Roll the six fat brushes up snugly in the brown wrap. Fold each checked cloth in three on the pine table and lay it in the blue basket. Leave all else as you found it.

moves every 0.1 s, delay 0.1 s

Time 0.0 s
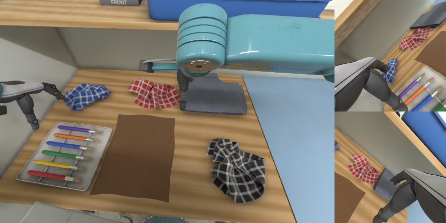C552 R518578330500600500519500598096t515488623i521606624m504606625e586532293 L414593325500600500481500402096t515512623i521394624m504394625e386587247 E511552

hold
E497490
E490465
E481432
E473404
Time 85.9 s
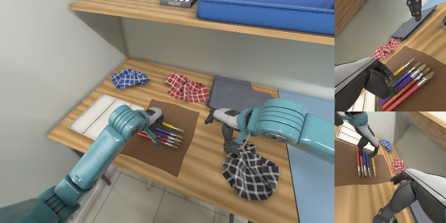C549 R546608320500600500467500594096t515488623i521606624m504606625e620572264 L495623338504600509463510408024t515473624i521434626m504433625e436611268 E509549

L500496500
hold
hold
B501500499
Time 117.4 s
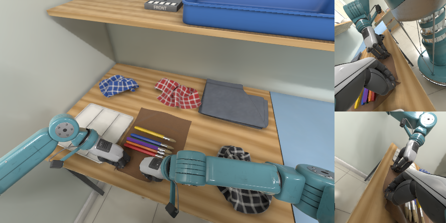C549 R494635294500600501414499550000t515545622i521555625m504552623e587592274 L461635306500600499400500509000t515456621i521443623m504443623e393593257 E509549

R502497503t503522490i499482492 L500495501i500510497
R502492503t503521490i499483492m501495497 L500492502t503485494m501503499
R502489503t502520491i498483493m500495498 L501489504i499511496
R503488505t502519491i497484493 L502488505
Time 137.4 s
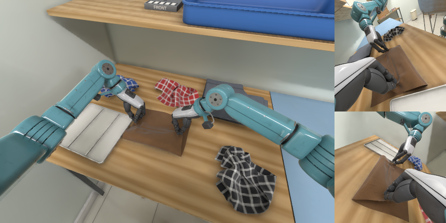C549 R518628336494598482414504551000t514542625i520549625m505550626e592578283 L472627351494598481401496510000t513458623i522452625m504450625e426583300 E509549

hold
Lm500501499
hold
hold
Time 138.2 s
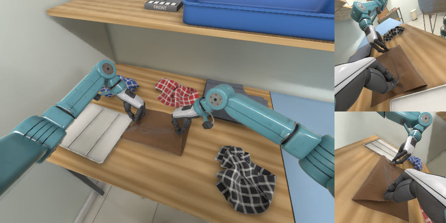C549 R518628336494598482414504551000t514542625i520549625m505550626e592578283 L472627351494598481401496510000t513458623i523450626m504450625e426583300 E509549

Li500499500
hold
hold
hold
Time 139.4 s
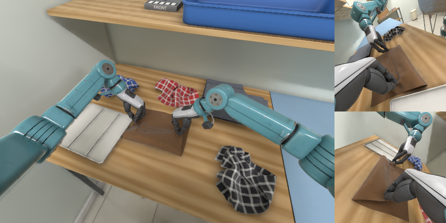C549 R518628336494598482414504551000t514542625i520549625m505550626e592578283 L472627351494598481401496510000t513458623i523452625m504450625e426583300 E509549

hold
hold
hold
hold
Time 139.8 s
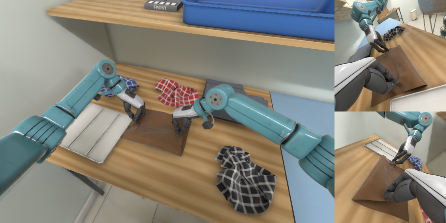C549 R518628336494598482414504551000t514542625i520549625m505550626e592578283 L472627351494598481401496510000t513458623i523452625m504450625e426583300 E509549

hold
hold
hold
hold
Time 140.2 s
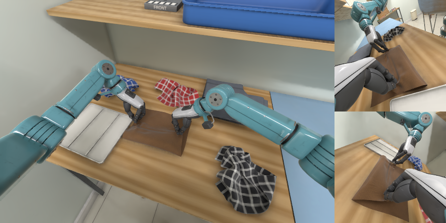C549 R518628336494598482414504551000t514542625i520549625m505550626e592578283 L472627351494598481401496510000t513458623i523452625m504450625e426583300 E509549

hold
hold
hold
Lt500498499
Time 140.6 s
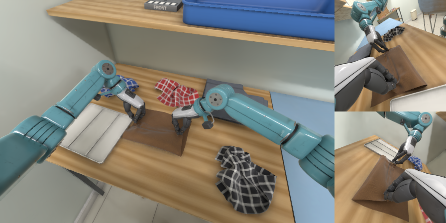C549 R518628336494598482414504551000t514542625i520549625m505550626e592578283 L472627351494598481401496510000t513458623i523452625m504450625e426583300 E509549

hold
hold
hold
hold
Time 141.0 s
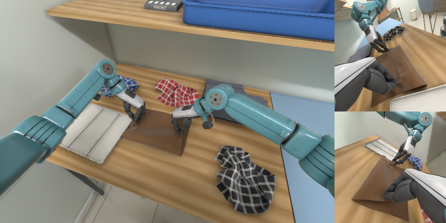C549 R518628336494598482414504551000t514542625i520549625m505550626e592578283 L472627351494598481401496510000t513458623i523452625m504450625e426583300 E509549

hold
hold
hold
hold
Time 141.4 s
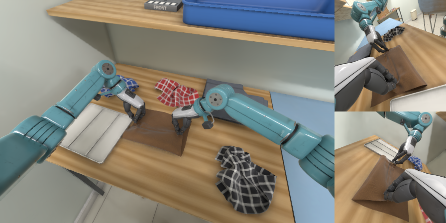C549 R518628336494598482414504551000t514542625i520549625m505550626e592578283 L472627351494598481401496510000t513458623i523452625m504450625e426583300 E509549

hold
hold
hold
hold
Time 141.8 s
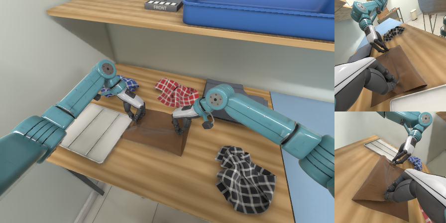C549 R518628336494598482414504551000t514542625i520549625m505550626e592578283 L472627351494598481401496510000t513458623i523452625m504450625e426583300 E509549

hold
hold
hold
hold
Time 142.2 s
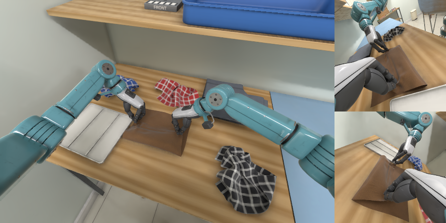C549 R518628336494598482414504551000t514542625i520549625m505550626e592578283 L472627351494598481401496510000t513458623i523452625m504450625e426583300 E509549

hold
hold
hold
hold
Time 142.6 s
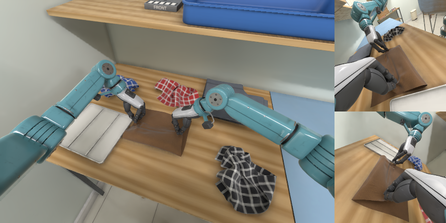C549 R518628336494598482414504551000t514542625i520549625m505550626e592578283 L472627351494598481401496510000t513458623i523452625m504450625e426583300 E509549

R500501500
R500503499
R501505497
R501506495
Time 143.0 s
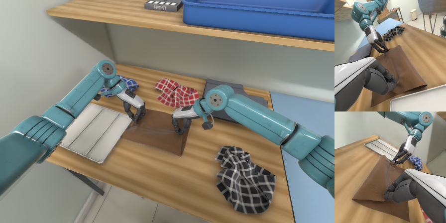C549 R518629335494598482414504551000t514542625i520549625m505550626e592578282 L472627351494598481401496510000t513458623i523452625m504450625e426583300 E509549

R502507495
R502507496
R501505497
R500504497
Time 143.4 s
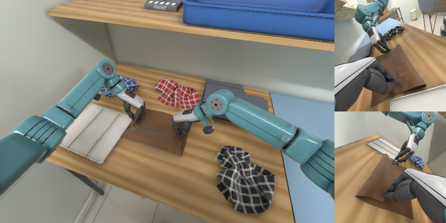C549 R518632334494598482414504551000t514542625i520549625m505550626e593580281 L472627351494598481401496510000t513458623i523452625m504450625e426583300 E509549

hold
hold
hold
hold
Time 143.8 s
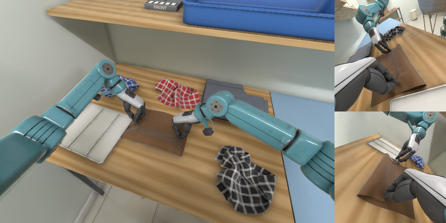C549 R518632333494598482414504551000t514542625i520549625m505550626e593580281 L472627351494598481401496510000t513458623i523452625m504450625e426583300 E509549

Rt503518493i500490496m500495497 Lt500499499i501495501m500499500
Rt502505497i501500499m500503499 Lt500506501i501490502m500493501
Rt502491499i501512500m500512499 Lt500514501i502484503m500488501
Rt501486500i501515500m500514500 Lt500516501i501483501m500486500
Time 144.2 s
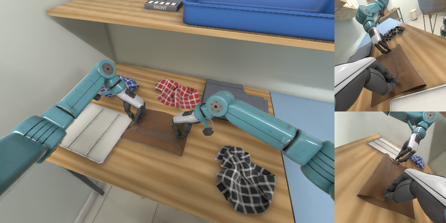C549 R518632333494598482414504551000t514541624i521552625m504555625e593580281 L472627351494598481401496510004t513464623i523446627m504444626e426583300 E509549

Rt501485500i500513500m500512500 Lt501511500i500490499
Rt500492500m500506500 Lt501504500i499492498
Rt500497500m500501500 Li499496499
Lt501499500
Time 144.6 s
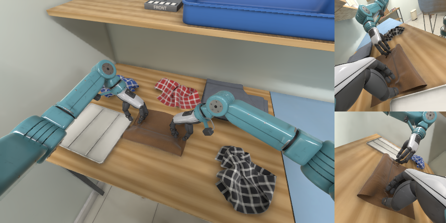C549 R518632333494598482414504551022t515528624i521565625m504566625e593580281 L472627351494598481401496510025t514474624i523434626m504435625e426583300 E509549

hold
Li499501499
hold
Lt500499501
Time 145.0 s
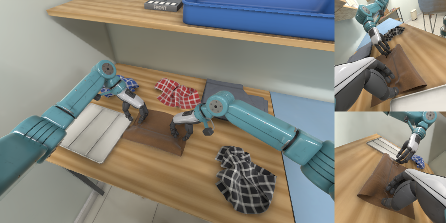C549 R518632333494598482414504551022t515528624i521565625m504565625e593580281 L472627351494598481401496510024t514473624i522434625m504434625e426583300 E509549

Lt501499501
hold
hold
hold
hold
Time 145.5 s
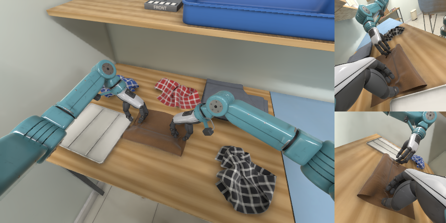C549 R518632333494598482414504551022t515528624i521565625m504565625e593580281 L472627351494598481401496510023t515472624i522434625m504434625e426583300 E509549

hold
hold
R500497500501501500500t500495500i500506500m500506500 L500498499501499499500t500506500i500494500m500494500
R499494499502502500500t500489500i500512500m500512500 L500496498502498499500t500511500i500488500m500488500
R498490499504503499500t500484500i500516500m500516500 L500494497504496499500t500516500i500484500m500484500
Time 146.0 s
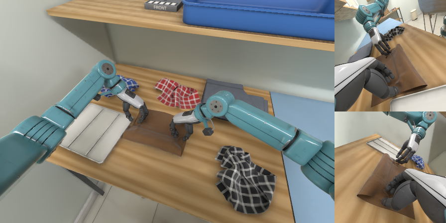C549 R518631333494598483414504552028t515526624i521568625m504568625e594580280 L472627351495598482400496509029t515475625i522431625m504431625e425584299 E509549

R497487499506505497500t500482500i500517500m500517500e508493501 L500493496506495499500t500518500i500483500m500483500
R496484498507506497500t500482500i500517500m500517500e508492502 L500491495508494498500t500518500i500483500m500483500
R495483498507507497500t500482500i500517500m500518500 L500490495508493498500t500518500i499485501m500482500
R496485498507508497500t500483499i500515500m500518500 L500490494507493498500t500518498i500483499m500482500
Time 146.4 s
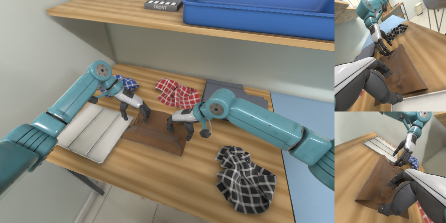C549 R517624333497600493419502559076t515501625i521593626m504593625e597577281 L472623349498600493400498499078t515499625i521407626m504407625e418587294 E509549

R496487498506508497500t500486498i500510499m500514500 L500492495505492498500t500513498i500488499m500487500
R495491498503509498500i500507499 L501495495504491499500
R494494499502510499500i500504499 L501496496503490500500
R495497499501510499500t500499500 L501498496501490500500i500499500
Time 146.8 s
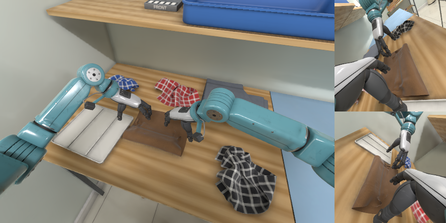C549 R515620332499600499428500570096t515488623i521605624m504606625e596577281 L472620347500600500401500486096t515512623i521395624m504394625e413590289 E509549

R496498498500511500500 L501499496500489500500
R495499498499511500500 L501500496499489500500
R495500499499511500500 L501499496499489500500
R495500499500511500500 L501499496500489500500
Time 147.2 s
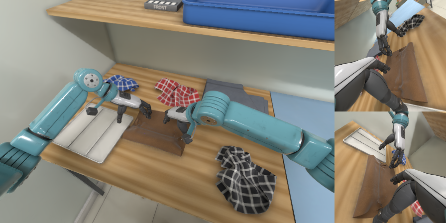C549 R513620332499600499441501581096t515488623i521606624m504606625e593579281 L473620345500600499405499470096t515512623i521395625m504394625e411592285 E509549

R495500498500511500500 L501500497500489500500
R495499498499511500500 L501500497499489500500
R495500499499511500500 L501499496499489501500
R495500499500511499500 L501499496500488501500
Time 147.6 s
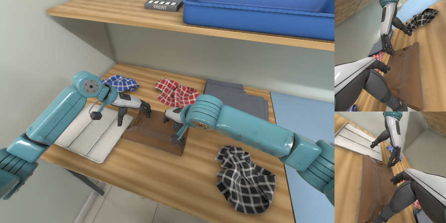C549 R511619331499600498453501588096t515488623i521606624m504606625e589581282 L473619344500600498410499456096t515512623i521395625m504394625e410593283 E509549

R495499499500511499500 L501500496500488500500
R495499498499511500500 L501500496500489500500
R496500499499512500500 L501499496500489500500
R495500499500511500500 L502499497500489500500
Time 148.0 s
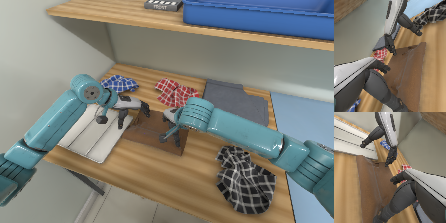C549 R508619330499600497471502596096t515488623i521606624m504606625e584583282 L474619342499600498420498440096t515512623i521395625m504394625e410595280 E509549

R495499499500511500500e488500503 L501499497499489500500
R495499498499511500500 L501500496499489501500
R496500499499511499500 L501500496500489501500
R496502498500510499500 L502502496500490500500
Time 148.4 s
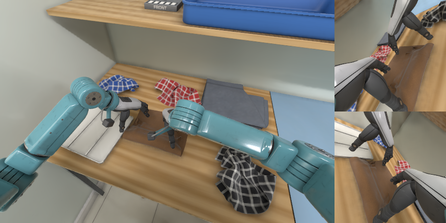C549 R507619330499600497487503599096t515488623i521606624m504606625e579584283 L474619341499600497431497427096t515512623i521395625m504394625e411597278 E509549

R496504498500509500500 L501504497500491500500
R496506499500508500500 L501506497500492500500
R497508500500506500500 L500508498499494500500
R499509500 L500509499
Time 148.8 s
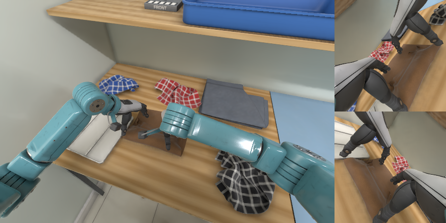C549 R505621329499600497498503600096t515488623i521606624m504606625e575586283 L475621339499600497440497420096t515512623i521395625m504394625e412599275 E509549

R500509500500501500500 L500508500
L500505500
hold
R500500500 L500501500
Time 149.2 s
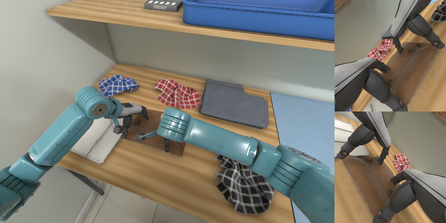C549 R505624329499600497500503600096t515488623i521606624m504606625e574587282 L474624339499600496441496420096t515512623i521395625m504394625e412600275 E509549

hold
hold
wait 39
R499502500 L500502500
R499505500 L500505500
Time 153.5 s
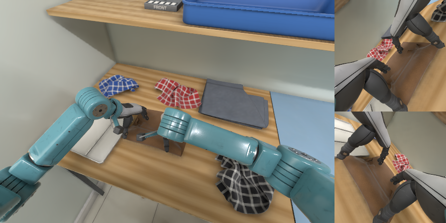C549 R505624329499600497500503600096t515488623i521606624m504606625e574587282 L474624339499600496440496420096t515512623i521395625m504394625e412600274 E509549

R499509500 L499509499
R498512500 L499511499
R498513500 L498513499
R498513500 L499513500
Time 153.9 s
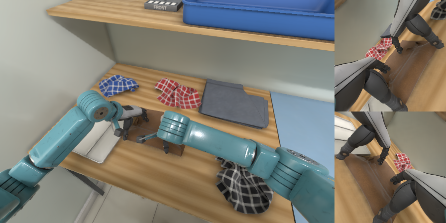C549 R504629329499600497499503600096t515488623i521606624m504606625e574588281 L474629339499600496440496420096t515512623i521395625m504394625e412601272 E509549

R498510500 L499510500
R499506500 L499506500
L499503500
R500501500 L500501500
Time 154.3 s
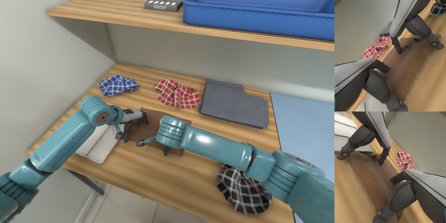C549 R504632329499600497499503600096t515488623i521606624m504606625e573589280 L474632339499600496440496420096t515512623i521395625m504394625e412601271 E509549

hold
hold
hold
L500500500
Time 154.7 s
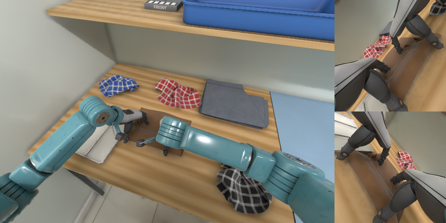C549 R504632329499600497500503600096t515488623i521606624m504606625e573590280 L474632339499600496440496420096t515512623i521395625m504394625e412601271 E509549

R500502499 L500501500
R500503499 L500503500
R500504499 L500505500
R500504500 L500504500
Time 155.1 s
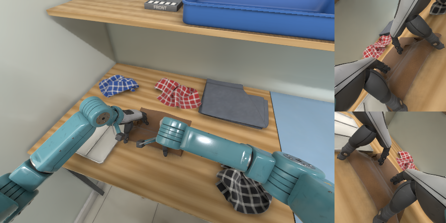C549 R504633329499600497499503600096t515488623i521606624m504606625e573590280 L474633339499600496440496420096t515512623i521395625m504394625e412602271 E509549

R500503500 L500503500
L500501500
hold
hold
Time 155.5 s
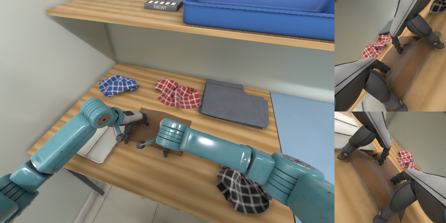C549 R504634329499600497500503600096t515488623i521606624m504606625e573590279 L474634339499600496440496420096t515512623i521395625m504394625e412602271 E509549

hold
hold
hold
hold
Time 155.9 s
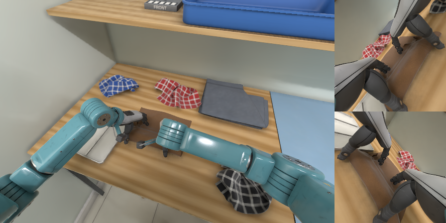C549 R504634329499600497499503600096t515488623i521606624m504606625e573590279 L474634339499600496440496420096t515512623i521395625m504394625e412602271 E509549

hold
hold
hold
hold
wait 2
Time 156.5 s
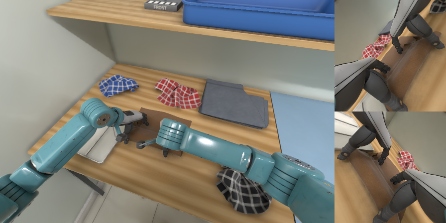C549 R504634329499600497500503600096t515488623i521606624m504606625e573590279 L474634339499600496440496420096t515512623i521395625m504394625e412602271 E509549

hold
hold
hold
hold
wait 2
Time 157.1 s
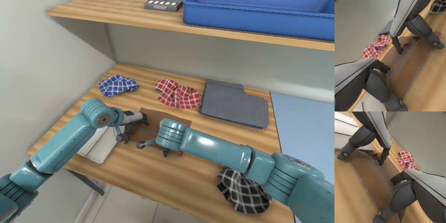C549 R504634329499600497500503600096t515488623i521606624m504606625e573590279 L474634339499600496440496420096t515512623i521395625m504394625e412602271 E509549

hold
hold
hold
hold
hold
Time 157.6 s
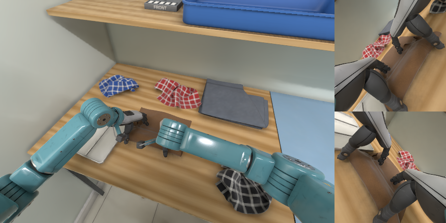C549 R504634329499600497500503600096t515488623i521606624m504606625e573590279 L474634339499600496440496420096t515512623i521395625m504394625e412602271 E509549

hold
hold
hold
hold
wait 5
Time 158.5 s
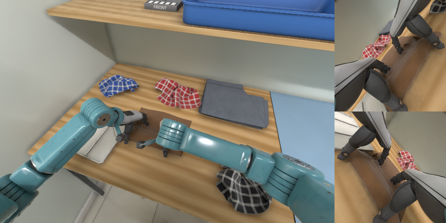C549 R504634329499600497500503600096t515488623i521606624m504606625e573590279 L474634339499600496440496420096t515512623i521395625m504394625e412602271 E509549

hold
hold
hold
hold
hold
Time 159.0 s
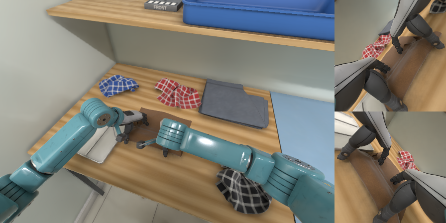C549 R504634329499600497500503600096t515488623i521606624m504606625e573590279 L474634339499600496440496420096t515512623i521395625m504394625e412602271 E509549

R500501500
R499501500 L499501499
R499501498 L499501498
R499501497 L499501497
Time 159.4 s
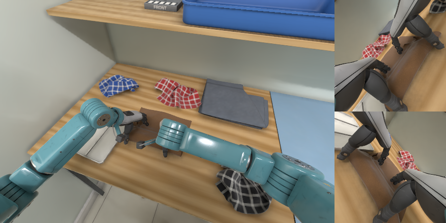C549 R503634329499600497499503600096t515488623i521606624m504607625e573590279 L473634338499600496440496420096t515512623i521395625m504394625e412602270 E509549

R499501496e501498501 L499500496
R498500495 L498500495
R498500495m500499500 L498500495
R498500495 L498500495
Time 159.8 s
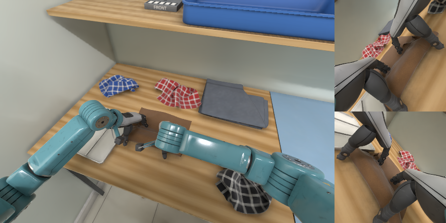C549 R503634327499600497500503600096t515488623i521606624m504607625e573590279 L473634337499600496440497420096t515512623i521395625m504394625e410602269 E509549

R499500495 L498500495
R499500496 L499500496
R499500497 L499500497
R499500498
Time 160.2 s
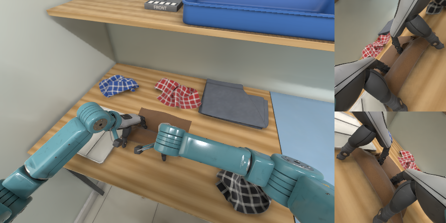C549 R502634325499600497500503600096t515488623i521606624m504607625e573591279 L472634335499600496441496420096t515512623i521395625m504394625e409602267 E509549

L500500499
hold
hold
hold
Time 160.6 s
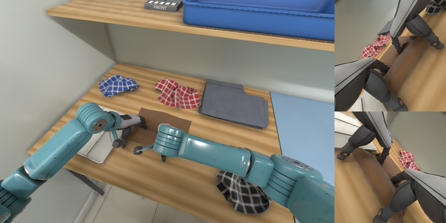C549 R502634325499600497500503600096t515488623i521606624m504607625e573591279 L472634335499600496440496420096t515512623i521395625m504394625e409602267 E509549

hold
hold
hold
hold
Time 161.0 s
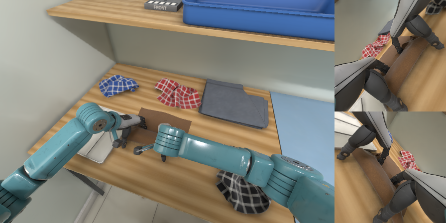C549 R502634325499600497500503600096t515488623i521606624m504607625e573591279 L472634335499600496440496420096t515512623i521395625m504394625e409602267 E509549

hold
hold
hold
hold
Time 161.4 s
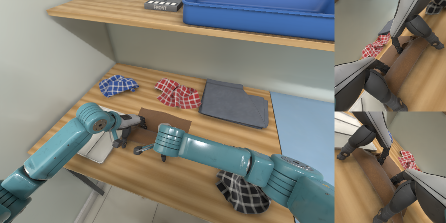C549 R502634325499600497500503600096t515488623i521606624m504607625e573591279 L472634335499600496440496420096t515512623i521395625m504394625e409602267 E509549

hold
hold
hold
hold
hold
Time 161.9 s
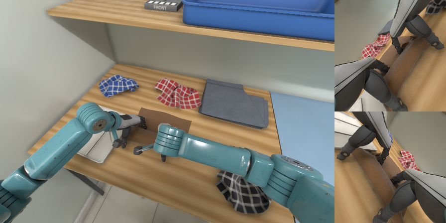C549 R502634325499600497500503600096t515488623i521606624m504607625e573591279 L472634335499600496440496420096t515512623i521395625m504394625e409602267 E509549

hold
hold
hold
hold
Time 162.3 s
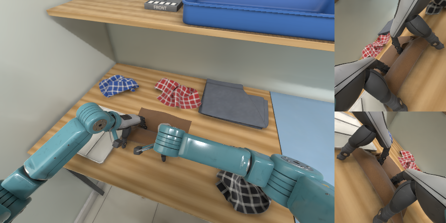C549 R502634325499600497500503600096t515488623i521606624m504607625e573591279 L472634335499600496440496420096t515512623i521395625m504394625e409602267 E509549

hold
hold
hold
hold
